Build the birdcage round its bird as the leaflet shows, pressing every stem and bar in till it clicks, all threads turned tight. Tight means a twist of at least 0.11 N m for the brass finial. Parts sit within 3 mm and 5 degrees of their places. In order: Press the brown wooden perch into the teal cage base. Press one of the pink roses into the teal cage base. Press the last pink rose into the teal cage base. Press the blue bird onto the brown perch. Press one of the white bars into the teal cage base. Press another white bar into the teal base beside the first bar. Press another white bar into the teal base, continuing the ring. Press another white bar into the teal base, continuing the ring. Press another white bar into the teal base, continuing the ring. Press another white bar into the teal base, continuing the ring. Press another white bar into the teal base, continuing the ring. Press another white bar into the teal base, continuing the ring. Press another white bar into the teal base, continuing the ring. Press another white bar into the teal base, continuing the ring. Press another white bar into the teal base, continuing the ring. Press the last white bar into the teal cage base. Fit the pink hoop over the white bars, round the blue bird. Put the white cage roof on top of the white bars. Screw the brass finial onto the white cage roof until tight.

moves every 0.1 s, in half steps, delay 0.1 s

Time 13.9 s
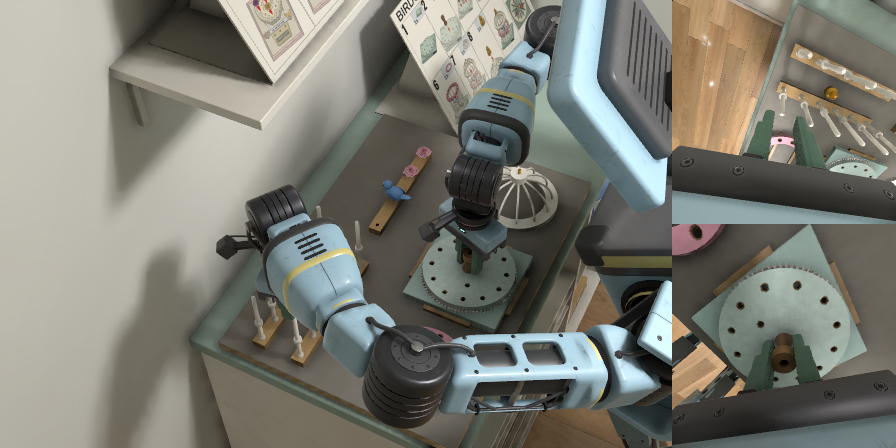C550 R534831505500600500435500576022e572765571 L462802466500600500533500595024e504749402

R500518500
hold
hold
R500506500
R500496500
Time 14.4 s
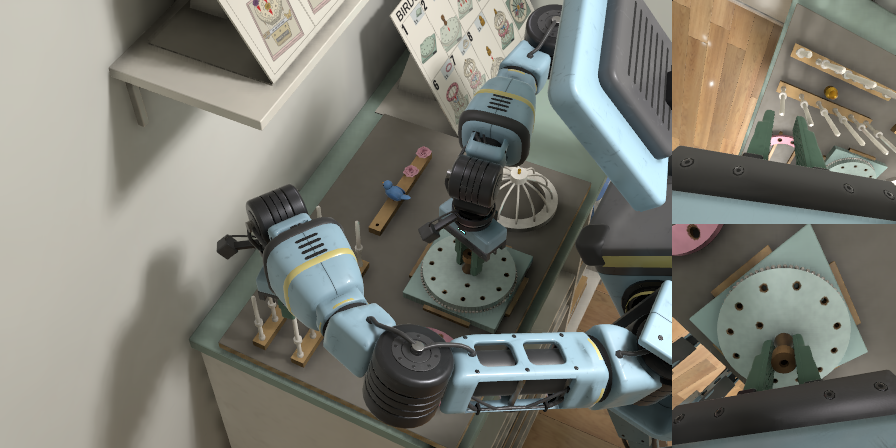C550 R534831505499600500435500576022e572765571 L462802466500600500533500595024e504749402

R500494500
hold
hold
hold
R500496500500500500517
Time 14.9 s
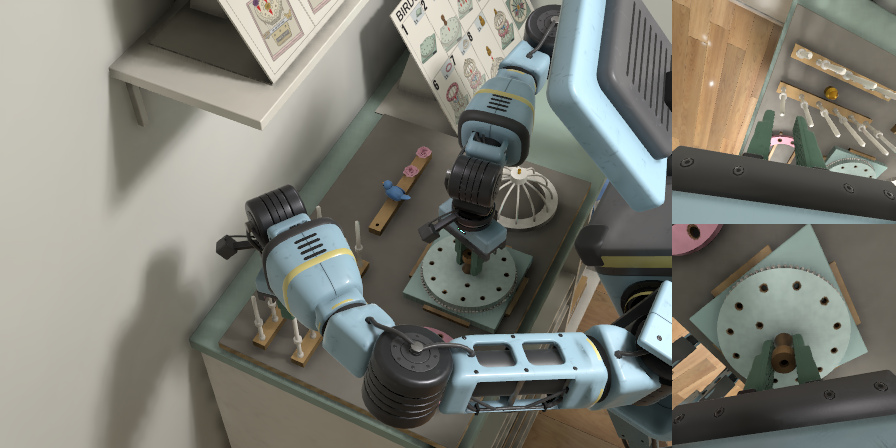C550 R534831505500600500435500576022e572765571 L462802466500600500533500595024e504749402

hold
hold
R500496500
R500478500
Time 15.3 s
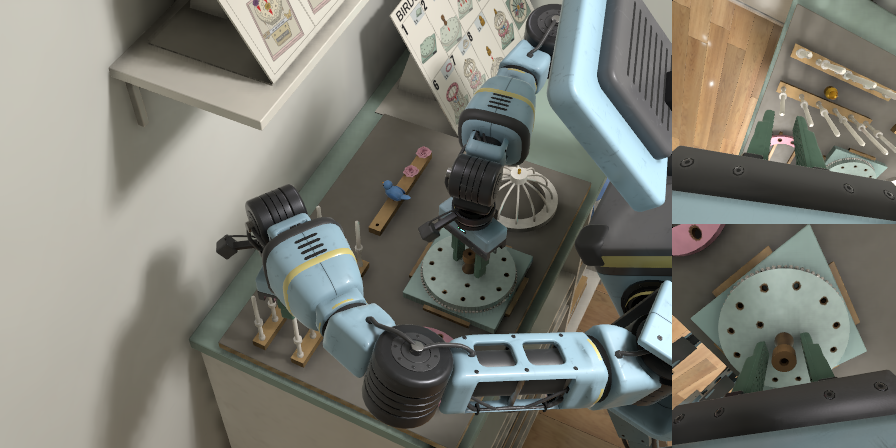C550 R534831505499600500435500576039e572765571 L462802466500600500533500595024e504749402

R501456502
R498442513500498500500
R494440527500496500504
R486464553499494498500
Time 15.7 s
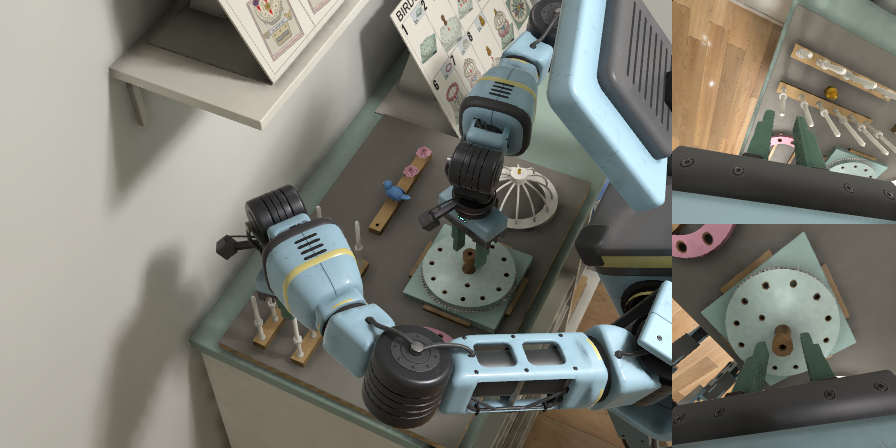C550 R534823506499600500435500576039e573761572 L462802466500600500533500595024e504749402

R477496577499492498500e528496539
R470518594500488500500
R466524602500484500500
R462524603500484500500
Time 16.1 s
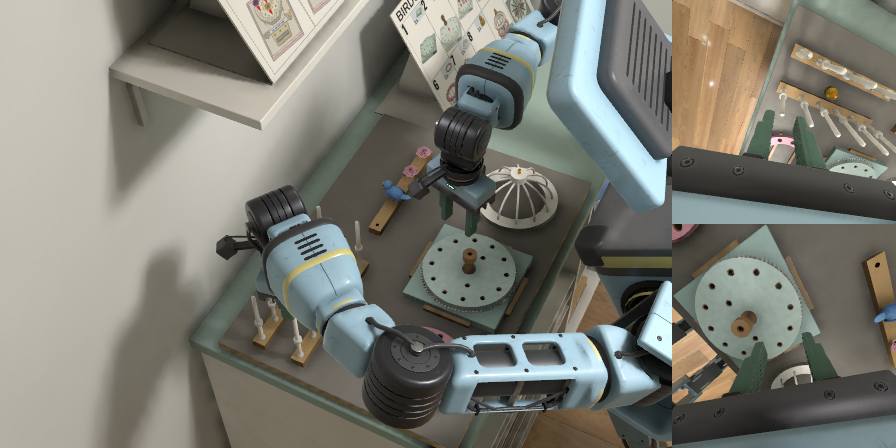C550 R529819521500600500430500571043e579760580 L462802466500600500533500595024e504750402

R459522602500484500500
R457518602503484501500
R457518602503486501500e516512518
R461522599500488500500e510512511
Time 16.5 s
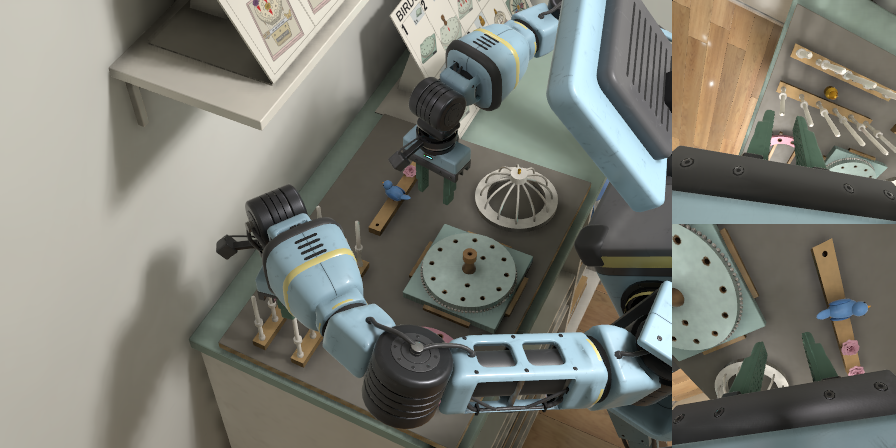C550 R521824543500600500422500562043e584765587 L462802466500600500533500595024e504750402

R465528593500490500500e507518508
R473532572e503518503
R481532550501498502500
R489532525
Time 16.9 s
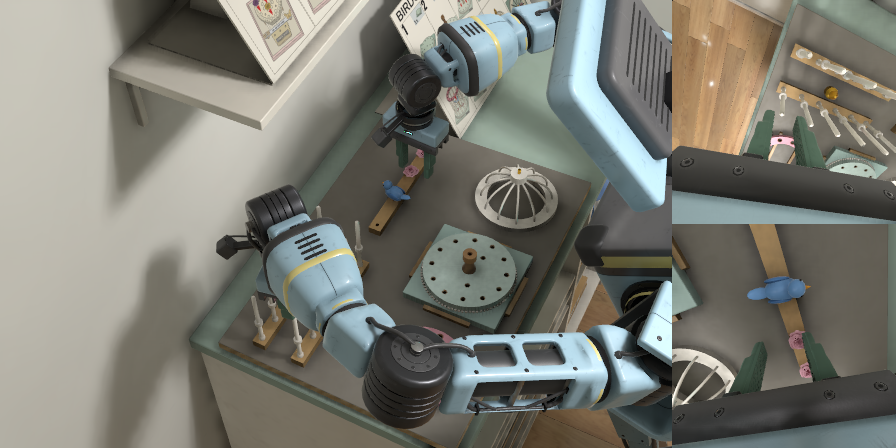C550 R514830563501600499418501557043e586768588 L462802466500600500533500595024e504749402

R498538507
R499524498
hold
hold
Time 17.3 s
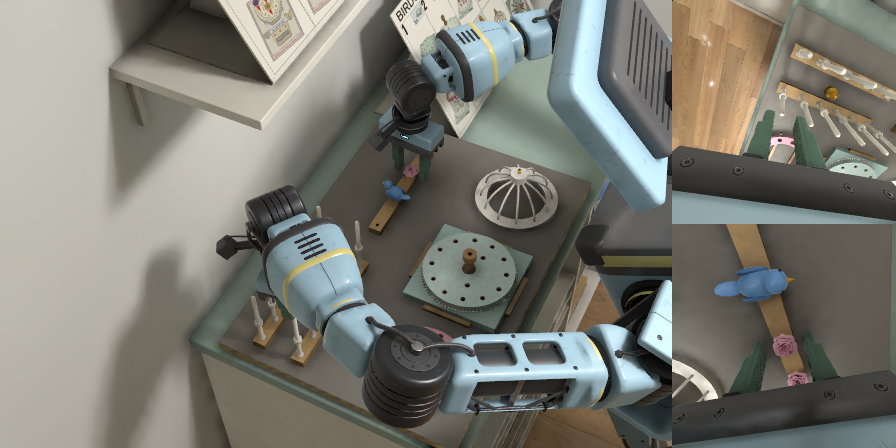C550 R513837566500600500417500557043e585772588 L462802466500600500533500595024e504749402

hold
R500500500
hold
R499500503
R499502503500500500460
R500502500500500500460
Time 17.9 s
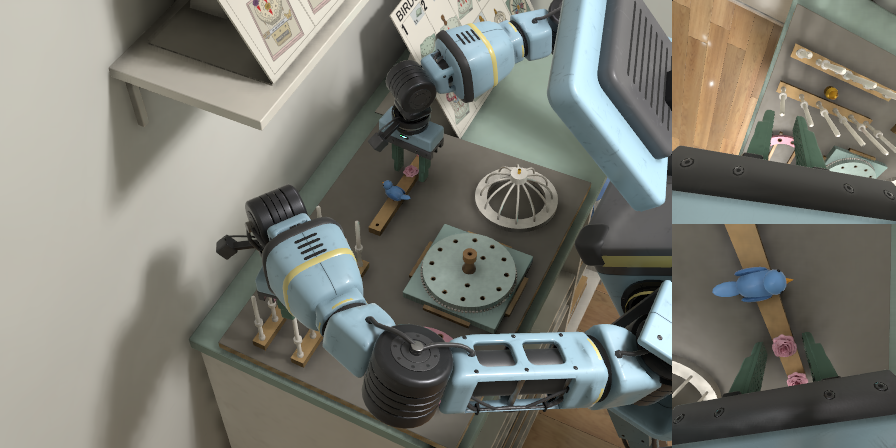C550 R512837566500600500418500557043e585772588 L462802466500600500533500595024e504749402

R500500500500500500460
hold
hold
hold
R500490500
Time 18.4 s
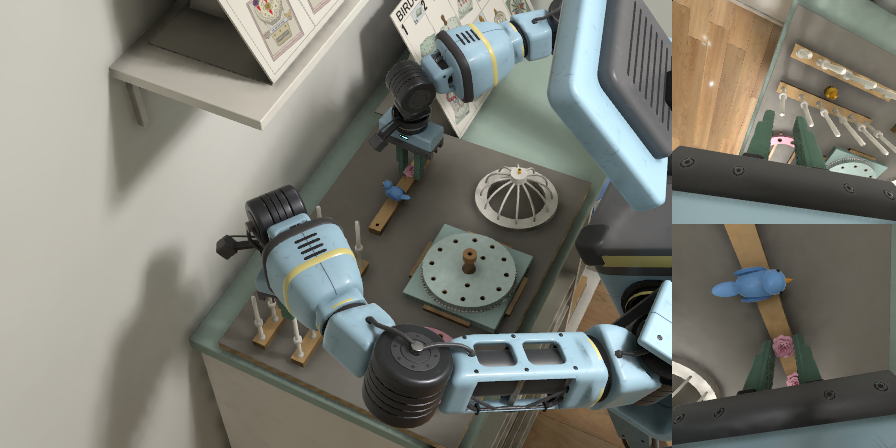C550 R512837566500600500418500557023e585772588 L462802466500600500533500595024e504749402

R500472500
R503456489
R508452472
R515456449e496468495
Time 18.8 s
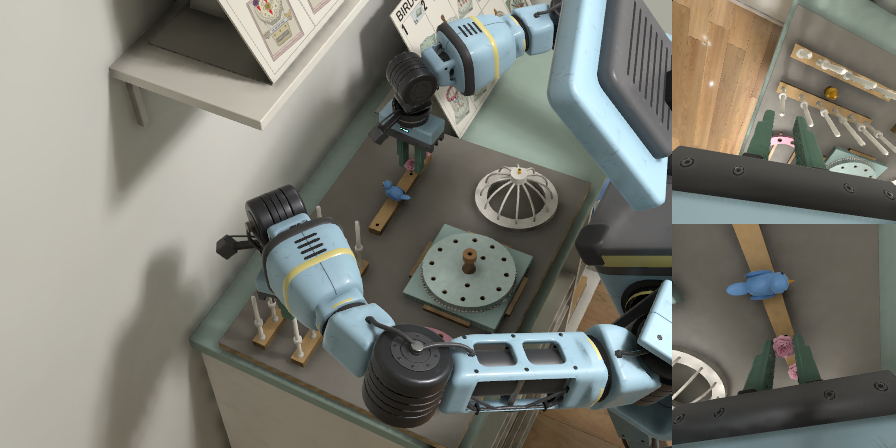C550 R513830564500600500418500557023e586769589 L462802466500600500533500595024e504749402

R521462422
R522472407
R520480401
R520482399
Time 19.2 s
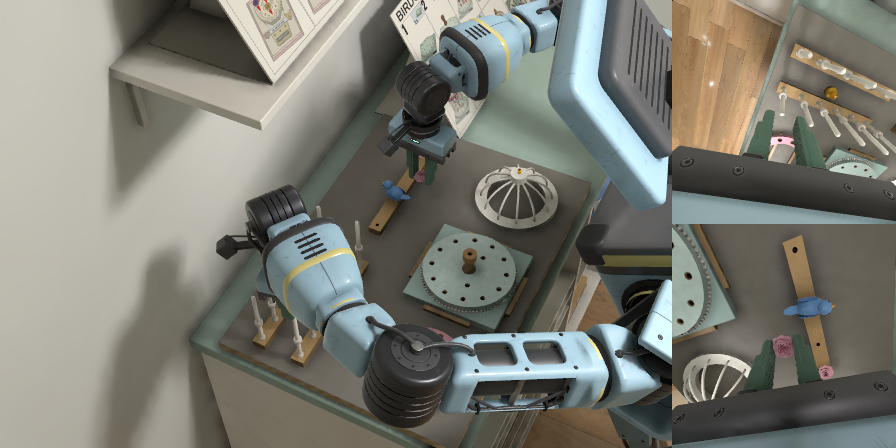C550 R517823547499600500418500557022e584764586 L462802466500600500533500595024e504749402

R518484400e469482462
R518484400
R517486398
R517488398
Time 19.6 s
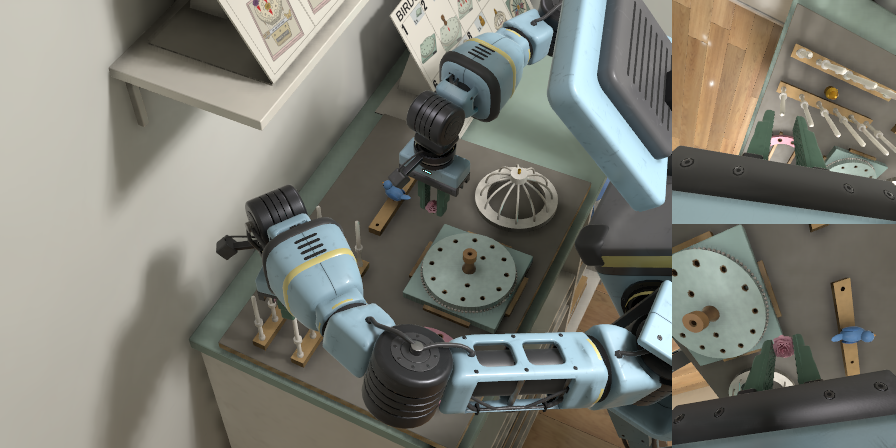C550 R521819526500600500418500557022e578761579 L462802466500600500533500595024e504749402

R518492400
R523500402
R531510408e473496448
R535522428
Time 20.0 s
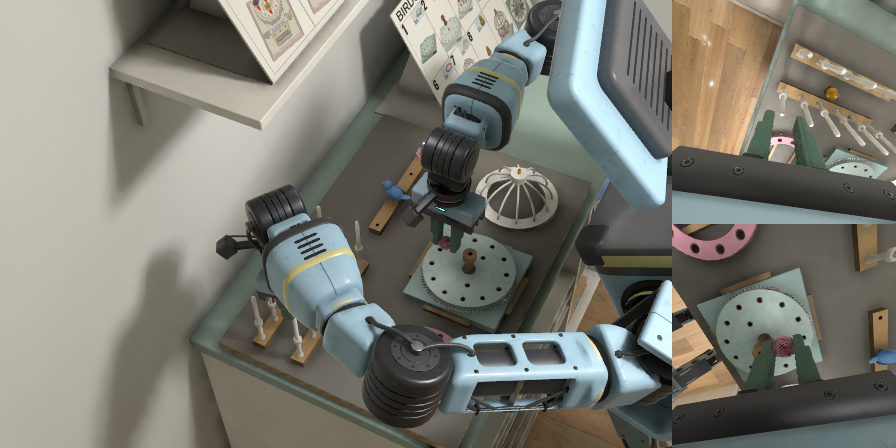C550 R525818504500600500418500557022e571760568 L462802466500600500533500595024e504749402

R539534458
R532540483499500498500
R518536498
R507524502
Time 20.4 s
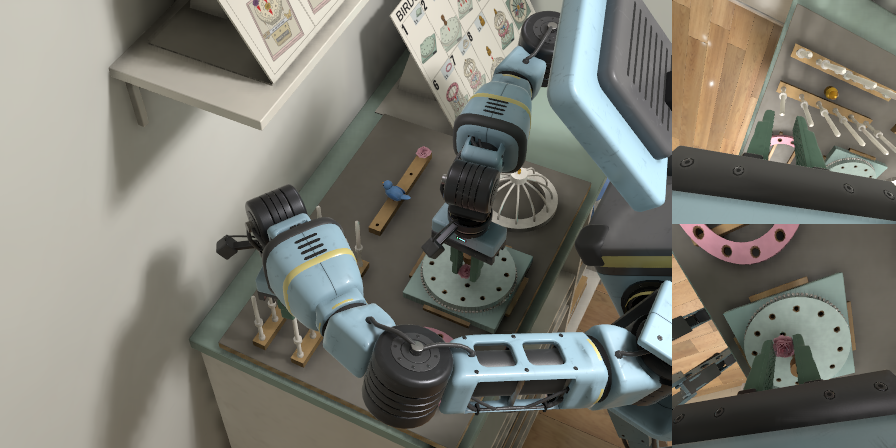C550 R532825496500600500418500557022e568762563 L462802466500600500533500595024e504749402

R503512501
R500502500
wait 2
R500506500
R500514500
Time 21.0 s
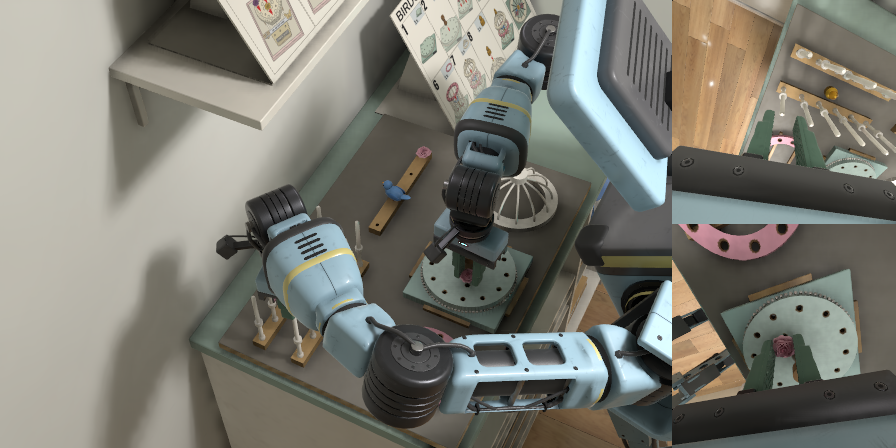C550 R533828496500600500418500557023e568764564 L462802466500600500533500595024e504749402

R500520500
R500518500
R500516500
R500516500
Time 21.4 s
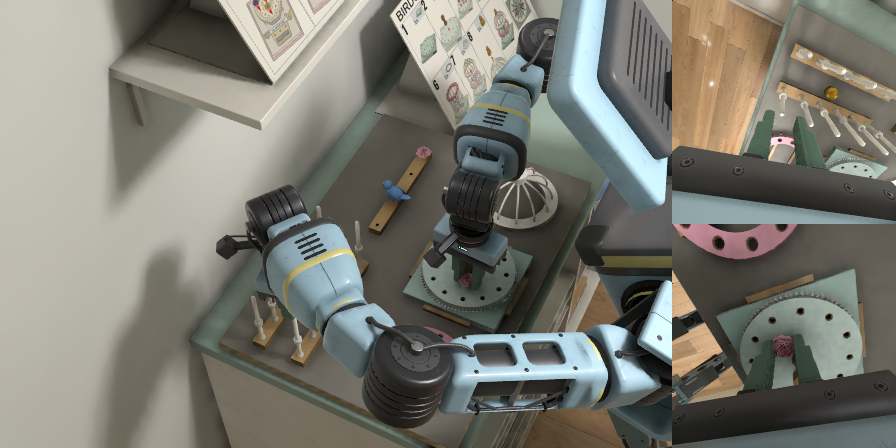C550 R533831496500600500418500557023e568766563 L462802466500600500533500595024e504749402

R500516500
R500516500
R500518500
R500516500
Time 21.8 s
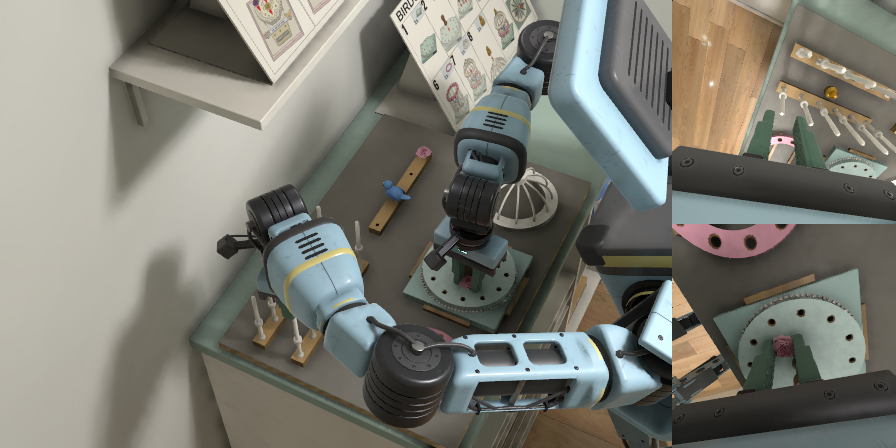C550 R533833496500600500418500557023e568767563 L462802466500600500533500595024e504749402

R500504500e499494498
R500496500
R500494500
hold
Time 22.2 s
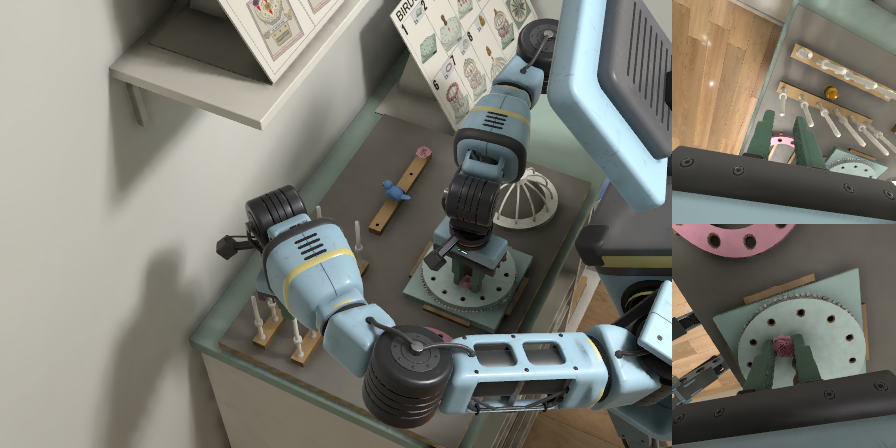C550 R533833496500600500418500557023e568766563 L462803466500600500533500595024e504749402

hold
R499494498500500500519
R500496500
hold
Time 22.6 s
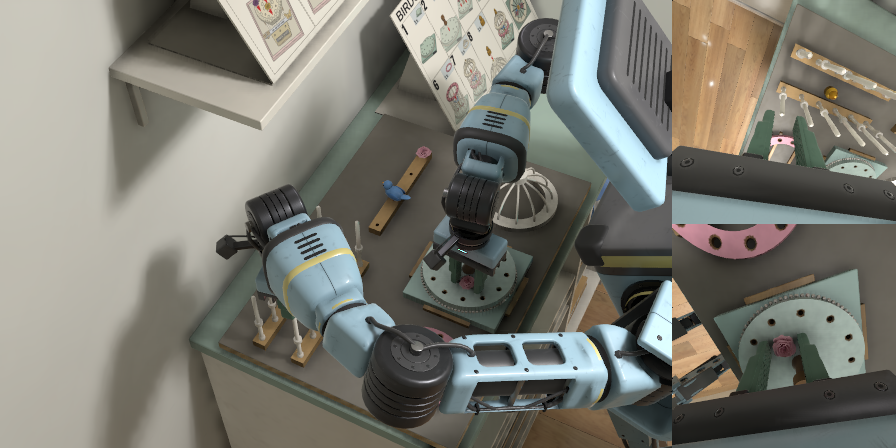C550 R532832496500600500418500557040e568766563 L462802466500600500533500595024e504749402

R500498500
R500480500
R499460503
R492446513
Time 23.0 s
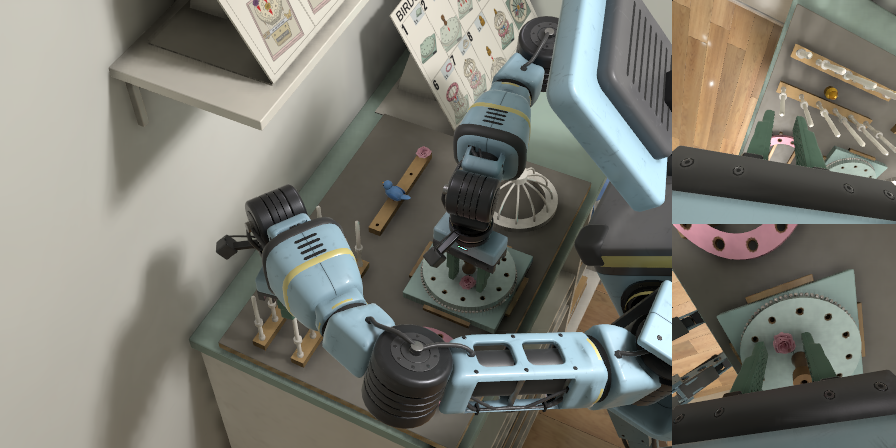C550 R532829496500600500418500557042e568765563 L462802466500600500533500595024e504749402

R481444527
R472458555
R465476581e524486541
R468490597
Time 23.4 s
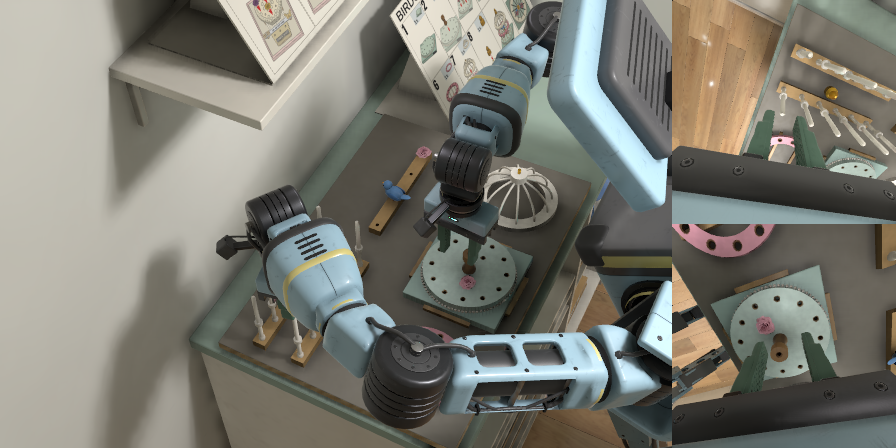C550 R528819505500600500418500557042e571760567 L462802466500600500533500595024e504749402

R474500601
R481508603
R487510601
R491510602e539506548
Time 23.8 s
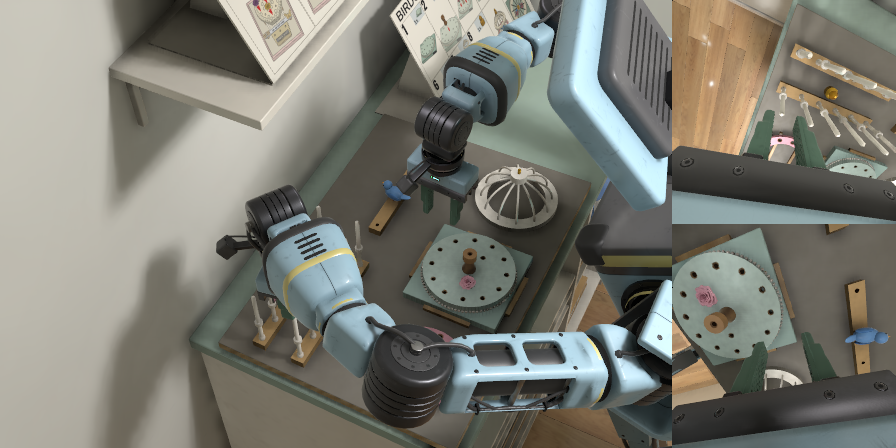C550 R523819527500600500418501557042e578761578 L462802466500600500533500595024e504749402

R494512603e540506546
R496514604e539508542
R497518602e540510540
R497524600e536516534
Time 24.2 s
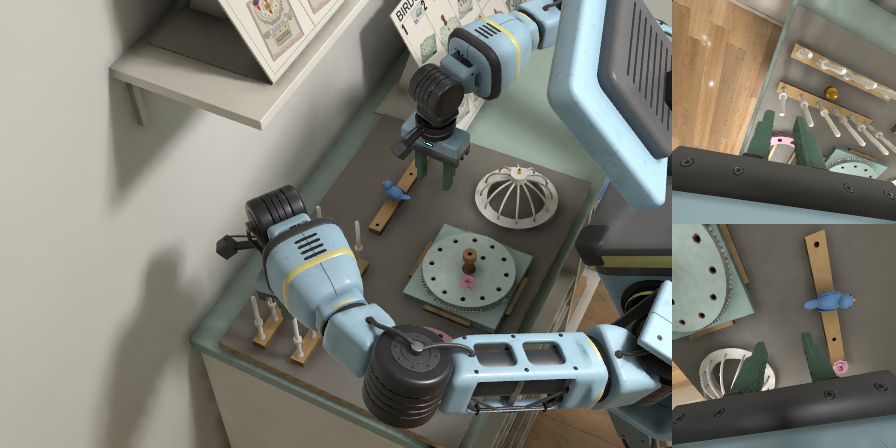C550 R522822549500600500418500557042e586763588 L462802466500600500533500595024e504749402

R495528601e530518528
R491530595e526516521
R488530586501500502500
R488530567
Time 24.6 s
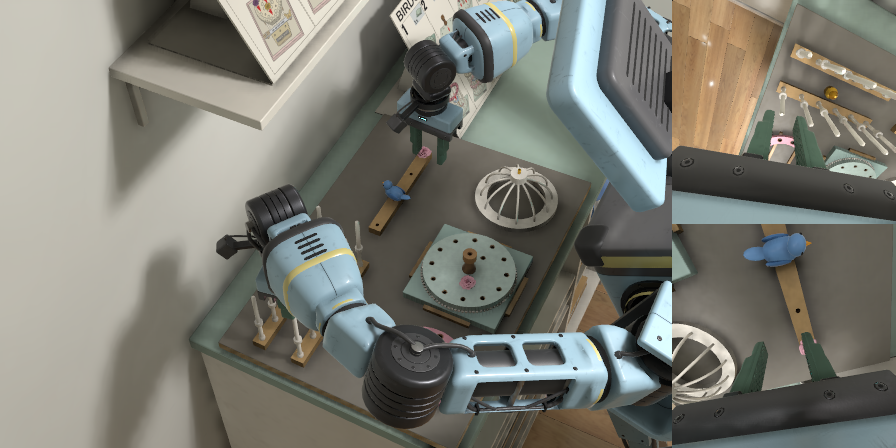C550 R521828570500600500418501557042e593766594 L462802466500600500533500595024e504750402

R491530543
R495530518
R499532504
R500522500
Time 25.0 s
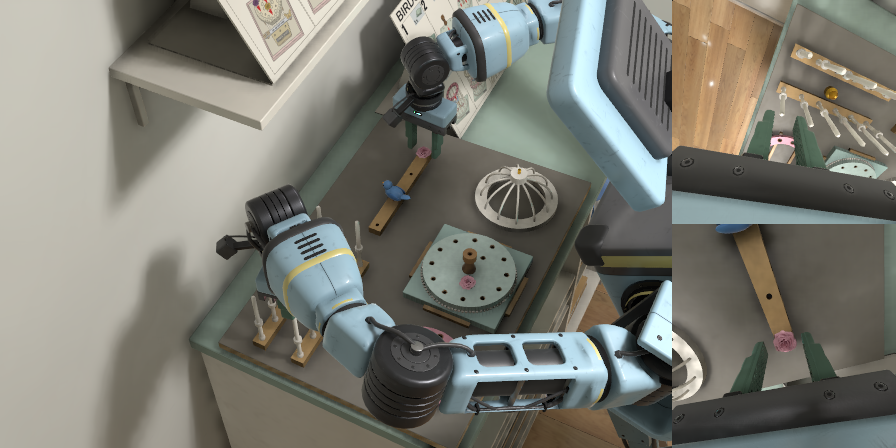C550 R519835578500600500417500556042e594770595 L462802466500600500533500595024e504749402

hold
hold
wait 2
R497500499
R496502499500500500460
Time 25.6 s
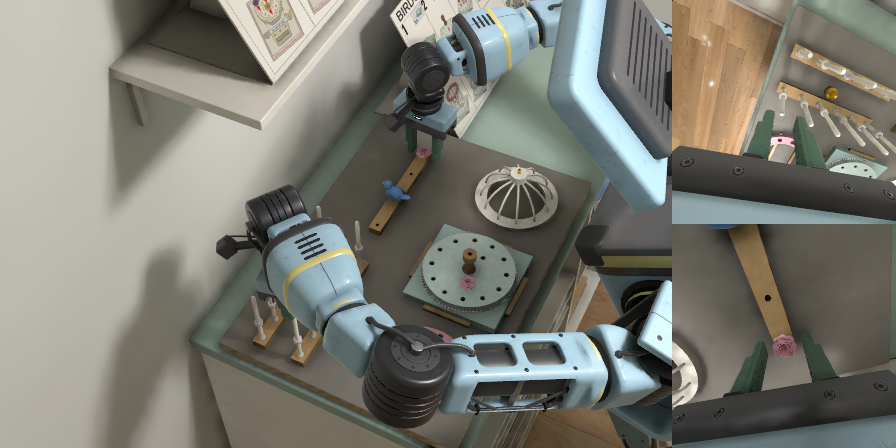C550 R519837578500600500418500557042e594772595 L462802466500600500533500595024e504749402

R497502499500500500460
R500500500500500500460
R500500500500500500472
R500496500
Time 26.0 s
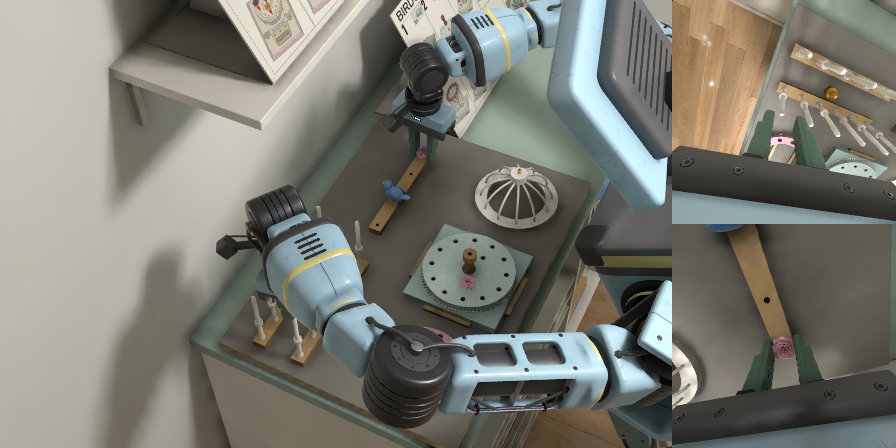C550 R519837578500600500418500557024e593772595 L462802466500600500533500595024e504749402

R500480500
R501462497
R506454481e503472501
R515458457e500470500
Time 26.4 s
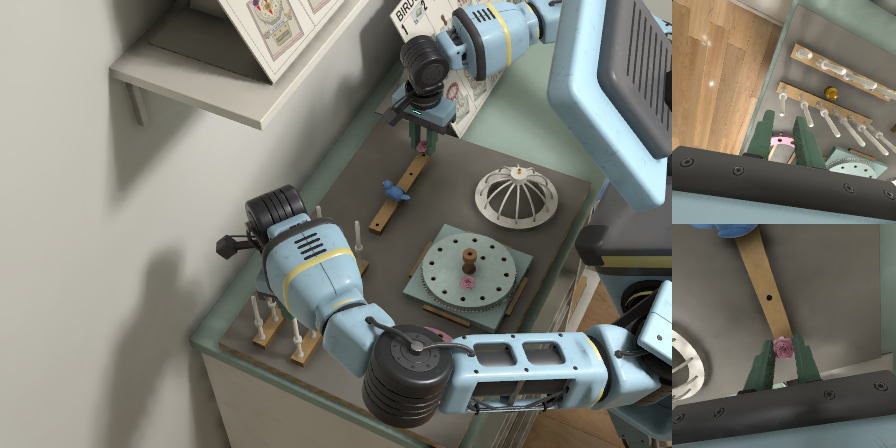C550 R519832577500600500418500557022e593770595 L462802466500600500533500595024e504749402

R524468431
R532482410
R535490400
R534496398
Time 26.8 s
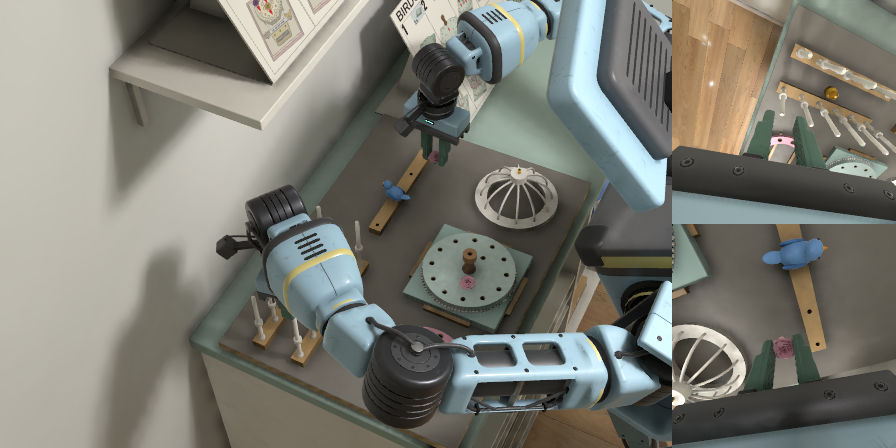C550 R524826561499600500418499557022e594765595 L462802466500600500533500595024e504750402

R534496397e477490480
R534498397499500498500e470488474
R532498397e467490469
R532498399
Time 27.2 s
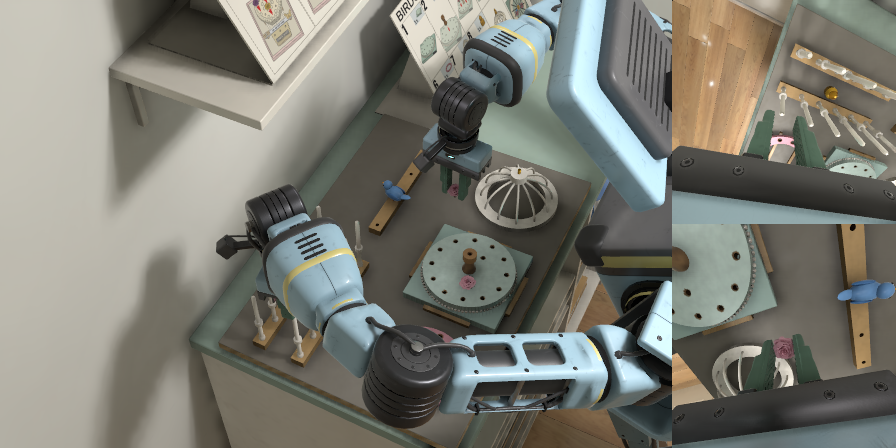C550 R532825539500600501418500557022e589763591 L462802466500600500533500595024e504749402

R532498399
R533502401
R529502415
R523504436
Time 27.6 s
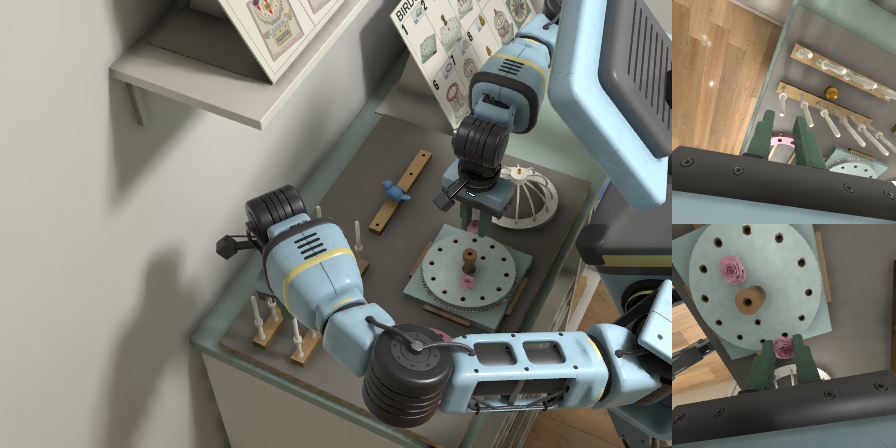C550 R538825517500600500418500557022e581763583 L462802466500600500533500595024e504749402

R513512462
R505518484e493502492
R501514497
hold
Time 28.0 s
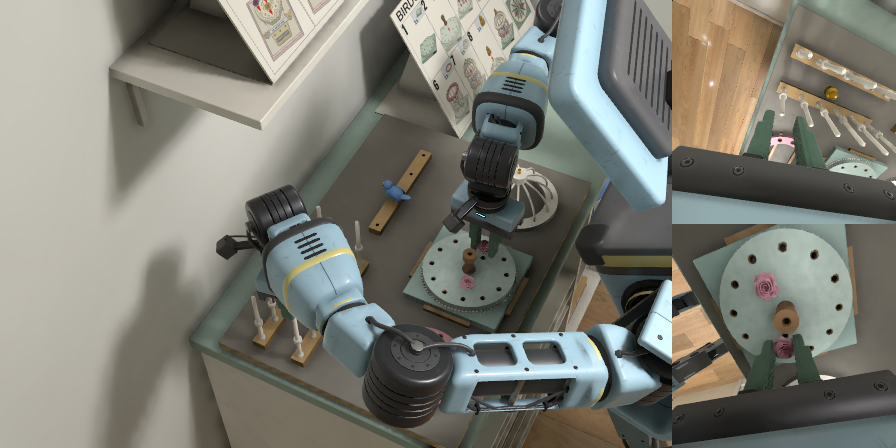C550 R541827510500600500418500557022e577764578 L462802466500600500533500595024e504749402

R500500500
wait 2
R500508500
R498516501
R498518501
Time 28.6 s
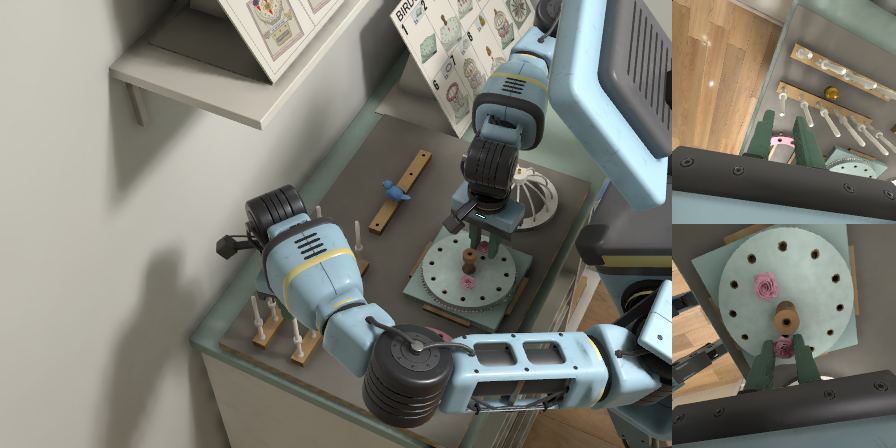C550 R541828510500600500418500557023e577764578 L462802466500600500533500595024e504749402

R499518503
R501518502
R500516500
R500514500
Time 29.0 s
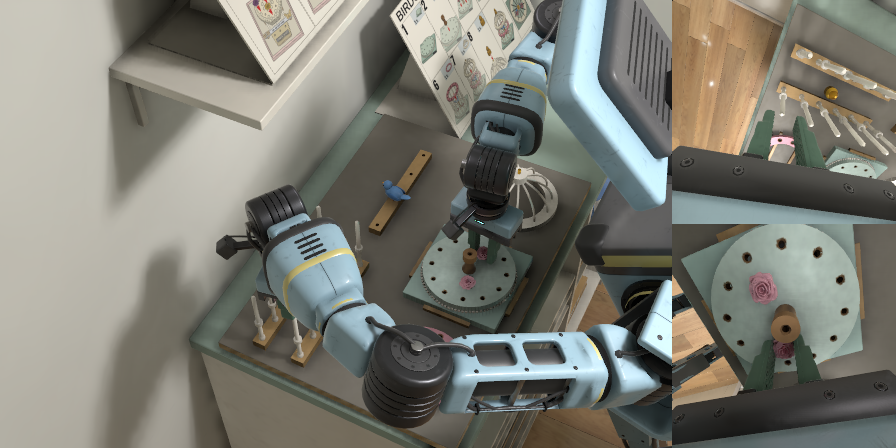C550 R541832510500600500417500556023e576766578 L462802466500600500533500595024e504749402

R500516500
hold
hold
R503504501
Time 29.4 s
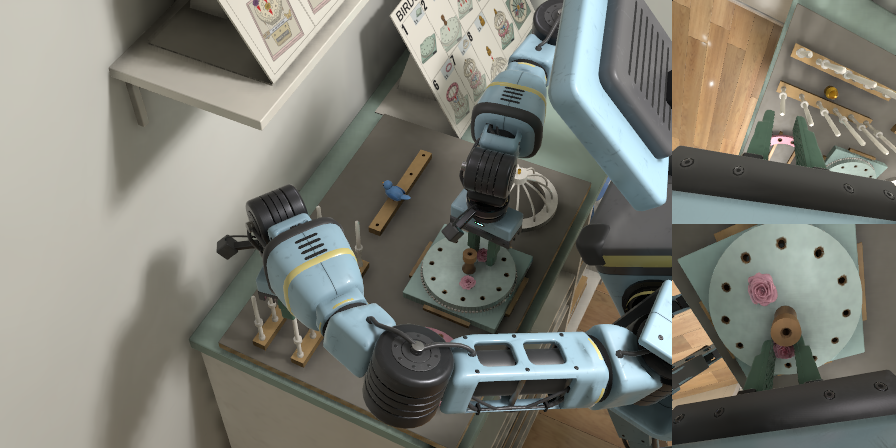C550 R540833510500600500418500557023e576767577 L462802466500600500533500595024e504749402

R503496501
R503494501
hold
hold
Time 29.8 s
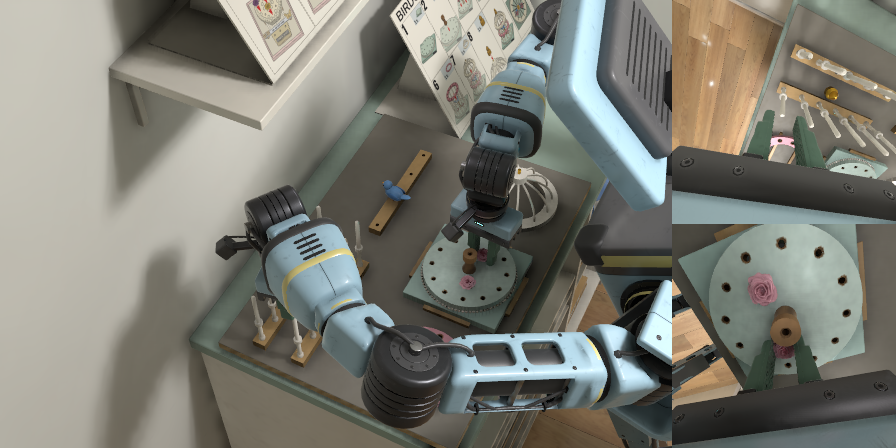C550 R541833510500600500418500557023e576767578 L462803466500600500533500595024e504749402

hold
R500494500500500500519
R500496500
hold
R500496500
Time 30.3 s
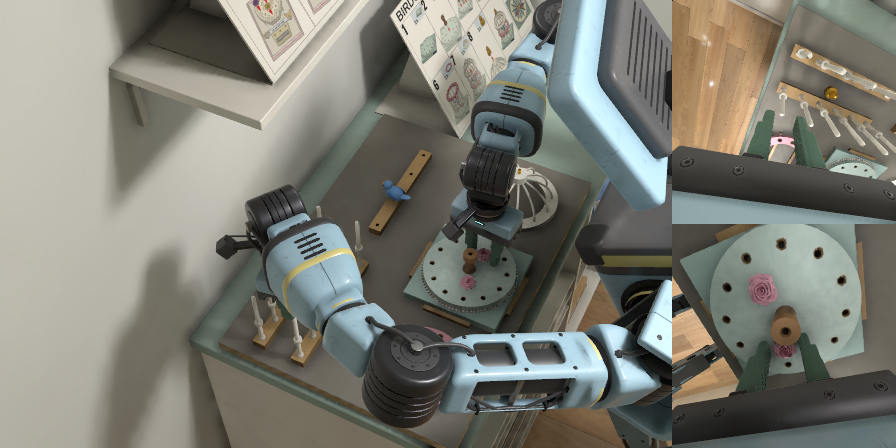C550 R541832510500600500418500557041e577767578 L462802466500600500533500595024e504749402

R500478500
R497460503500498500500
R487454517500492500500
R471458535500480500508
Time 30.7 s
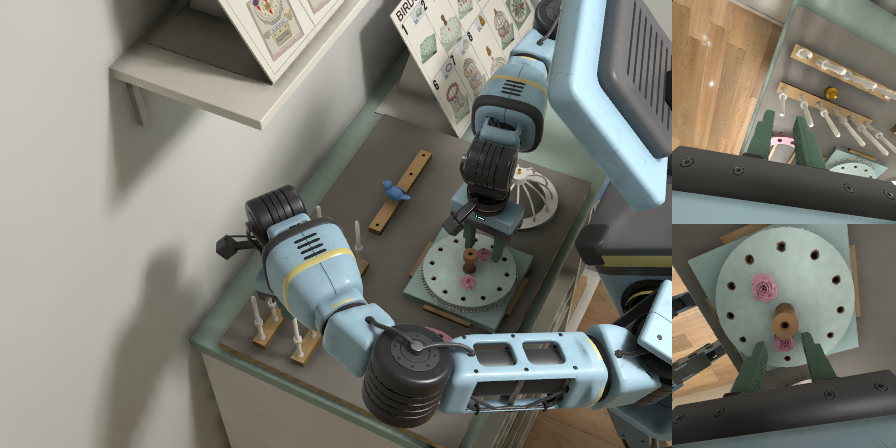C550 R540828511500600500417500556042e577764578 L462802466500600500533500595024e504749402

R453470555500454500500e513484515
R438482568500432500500
R437492571500420500500
R439496566500416500500
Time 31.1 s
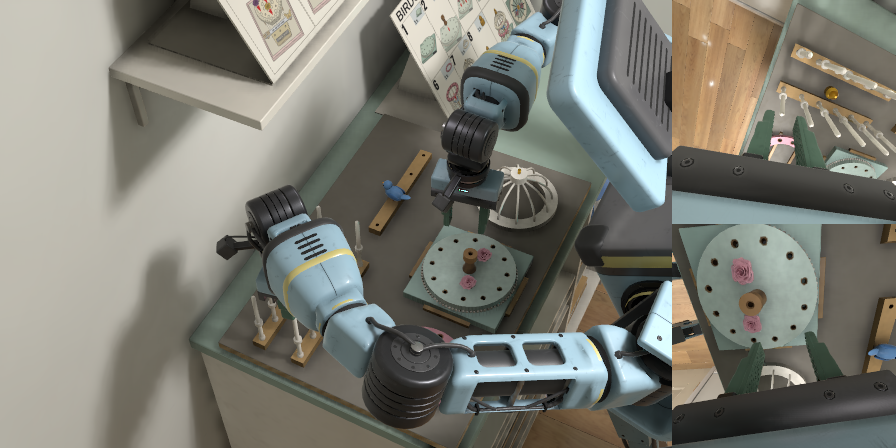C550 R531821521500600500404500528050e580762581 L462803466500600500533500595024e504750402

R442504561501416502500e501510502
R443508558501416502500e497506497
R442512561501416502500e494510494
R439518564501418502500e485518486
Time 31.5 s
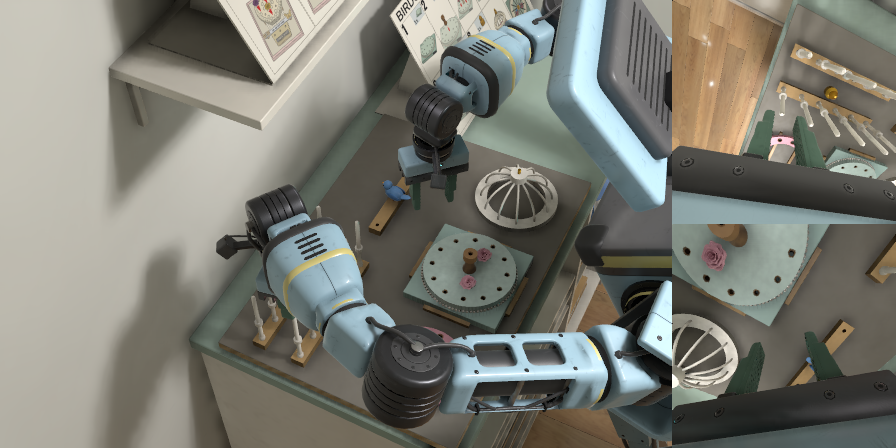C550 R519821535500600499405500467050e580764582 L462802466500600500533500595024e504749402

R438530562501428502500e481524481
R445546551501450502500e483528480
R459558536501472502500e483532480
R479558519501488502500
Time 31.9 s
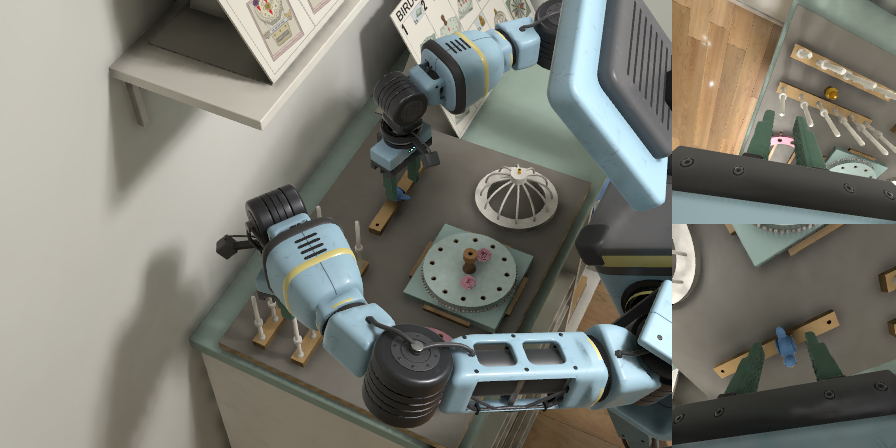C550 R506827548500600499433500426050e577769578 L462802466500600500533500595024e504749402

R493542504501496502500
R500522500
hold
hold
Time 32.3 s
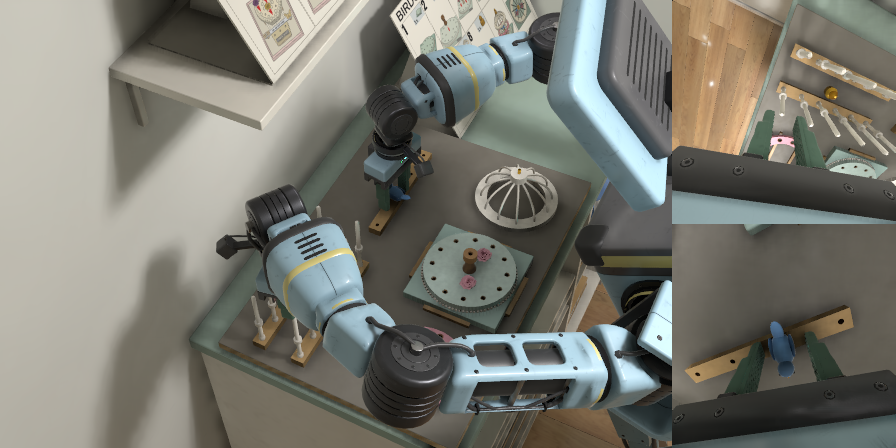C550 R504837551500600500437500422050e576774577 L462802466500600500533500595024e504749402

R502500499500502500500
R502498499500502500460
R502498499500502500460
R502498499500500500460
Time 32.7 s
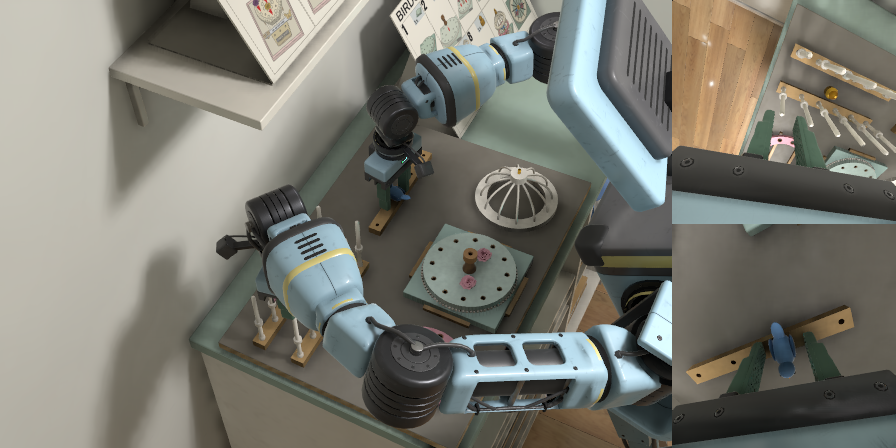C550 R504836550500600500437500423040e576774577 L462802466500600500533500595024e504749402

R500500500500500500467
hold
hold
R500496500
R500480500
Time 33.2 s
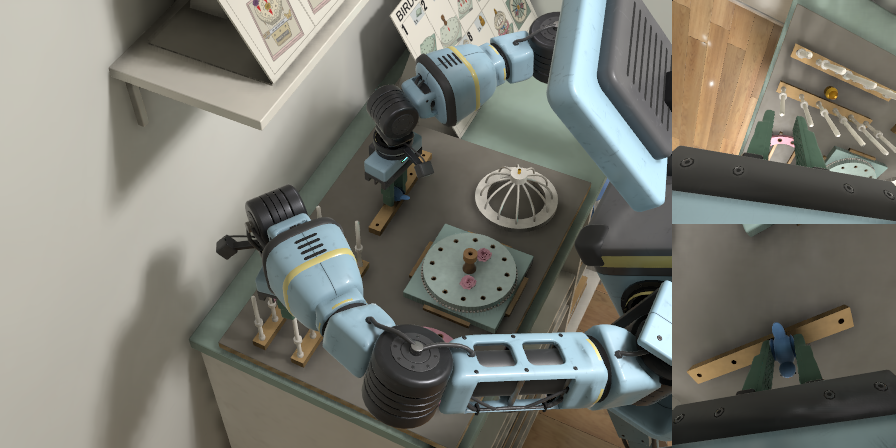C550 R504836550500600500436500423024e576774577 L462802466500600500533500595024e504749402

R503460497500502500500
R515450481500510500500
R527448460500524500500
R540456441499548498500e506468506
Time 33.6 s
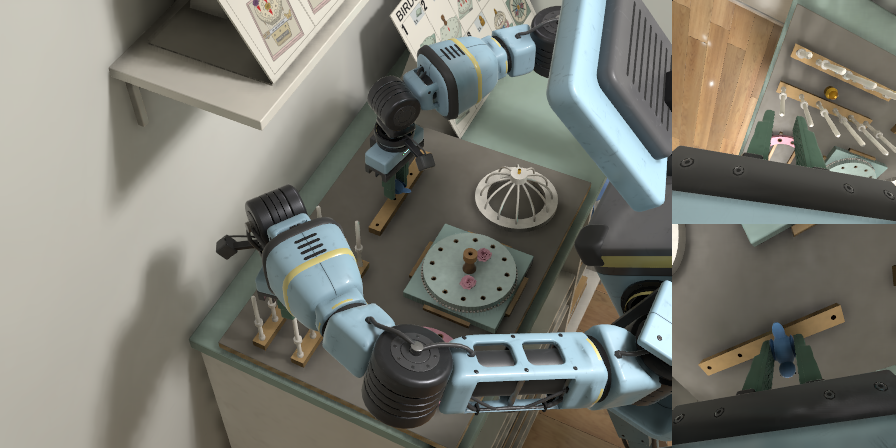C550 R505829549500600500434500425024e576770578 L462802466500600500533500595024e504749402

R548464428499568498500e503468501
R551472424499578498500e502474499
R550476427499584498500
R549478430499586498500
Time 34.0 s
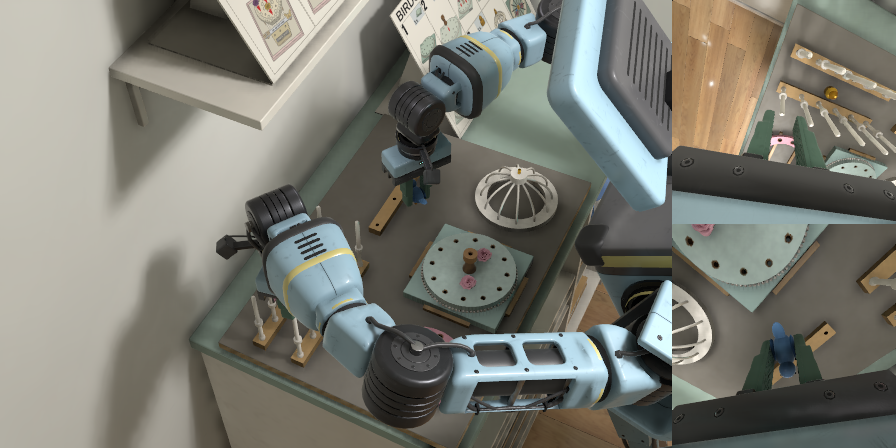C550 R514821534499600500408499461024e577764579 L462802466500600500533500595024e504749402

R548476428499586498500
R552476422500584500500e489476480
R555478417500578500500e485468473
R549486425499556498500
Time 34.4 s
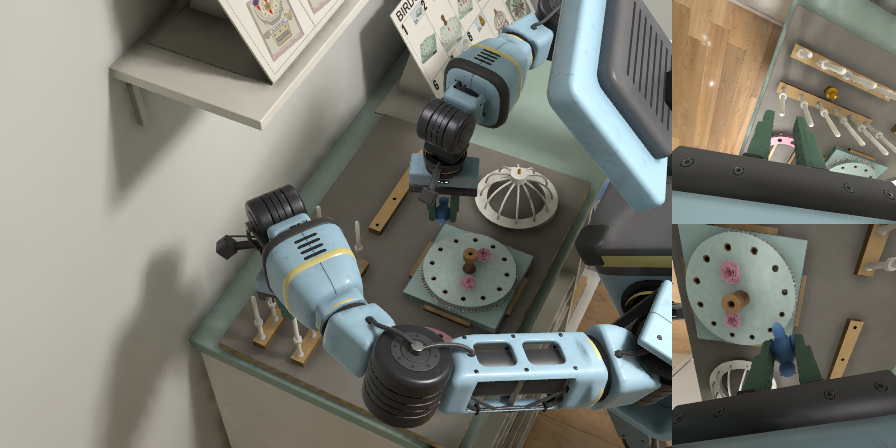C550 R525816518499600500403499523024e576760576 L462802466500600500533500595024e504749402

R542496440499530498500
R526506462499512498500
R512516484
R503516495
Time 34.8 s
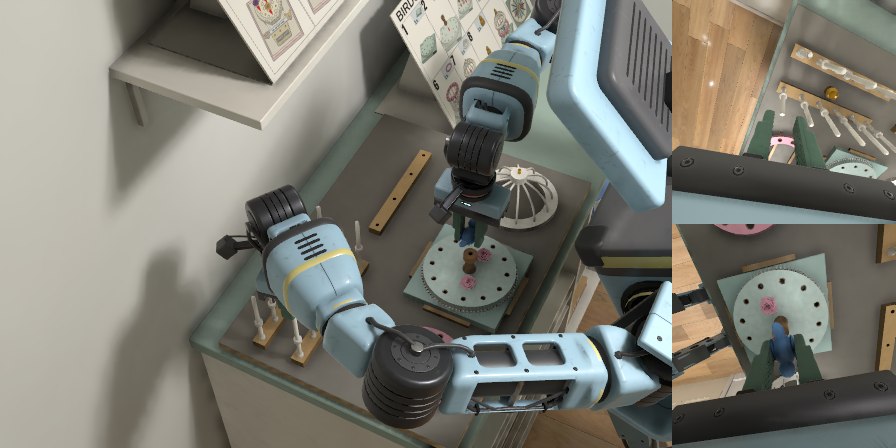C550 R534814505500600500413500549024e573757571 L462802466500600500533500595024e504749402

hold
hold
hold
R500508500
R502516499
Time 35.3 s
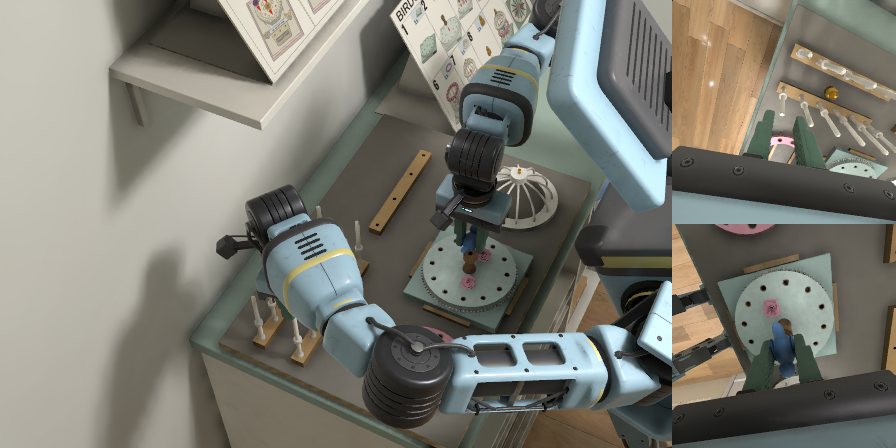C550 R534817505500600500413500549024e573758571 L462802466500600500533500595024e504750402

R502520499
R500518500
R500516500
R500516500
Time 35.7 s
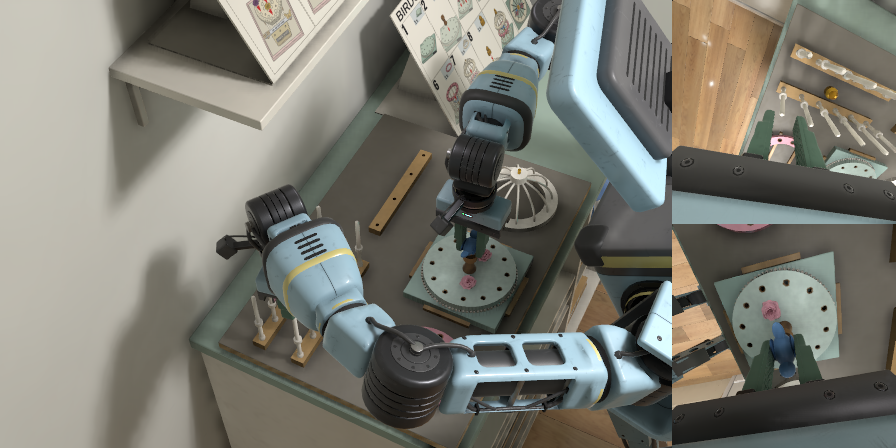C550 R534820505500600500413500549024e573760571 L462802466500600500533500595024e504750402

R500516500
R500520500
hold
hold
